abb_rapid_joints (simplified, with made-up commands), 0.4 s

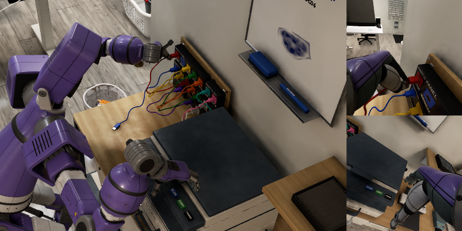R joints 63 87 30 99 -89 115 -172, 340 -481 459, 0 0 -100, 100 0 0, 96, tips 15 -12 123, 21 106 124, 4 106 125, -13 107 122. L joints 107 43 -70 92 26 -106 143, 661 319 244, 64 6 -76, 10 -99 0, 0, tips 14 -39 124, 16 -56 125, 7 -43 66, -10 -41 58. Torso joints 363. Base. Camera -61 -1308 1675, 30 64 -71, 92 -38 4
T_ROB_R: MoveAbsJ [62.9,87.4,29.8,98.7,-88.8,114.8,-171.8], v10, fine, tool0;
T_ROB_R: g_MoveTo 96.0;
T_ROB_R: Set_thumb [14.9,-12.0,123.1];
T_ROB_R: Set_index [21.1,105.6,124.2];
T_ROB_R: Set_middle [4.0,106.3,125.3];
T_ROB_R: Set_ring [-12.5,106.7,121.6];
T_ROB_L: MoveAbsJ [106.9,43.3,-69.5,92.2,26.3,-105.5,142.7], v10, fine, tool0;
T_ROB_L: g_MoveTo 0.0;
T_ROB_L: Set_thumb [13.6,-39.2,123.8];
T_ROB_L: Set_index [16.0,-56.4,125.4];
T_ROB_L: Set_middle [6.7,-43.4,65.6];
T_ROB_L: Set_ring [-10.2,-41.2,58.0];
Set_torso [363.0];
Set_base [0.0,0.0,0.0];

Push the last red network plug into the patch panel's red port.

T_ROB_R: MoveAbsJ [62.6,87.8,29.4,98.5,-88.6,114.0,-171.8], v10, fine, tool0;
T_ROB_L: MoveAbsJ [107.2,41.4,-69.6,87.8,25.6,-103.3,141.4], v50, fine, tool0;
T_ROB_L: Set_thumb [16.4,-54.8,117.5];
T_ROB_L: Set_index [18.9,-40.1,119.0];
T_ROB_L: Set_middle [6.7,-43.9,63.6];
T_ROB_L: Set_ring [-10.2,-42.4,55.6];
Set_base [0.1,0.1,0.0];
